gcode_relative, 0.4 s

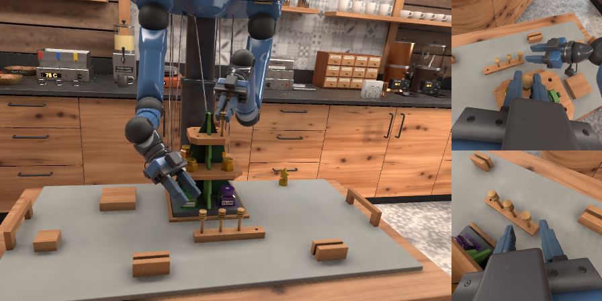R 712 -143 124, 55 55 -62, 70 -71 0, 42. L 573 -36 303, 68 -39 -63, -50 -87 0, 18. Base. Camera 1493 -255 541, -91 23 -34, 22 97 8

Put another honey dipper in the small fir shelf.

T1 G91 G1 X4.0 Y5.3 Z-6.5 A0.0 B0.0 C0.0 S42.3
T2 G91 G1 X0.0 Y0.0 Z0.0 A0.0 B0.0 C0.0 S36.6
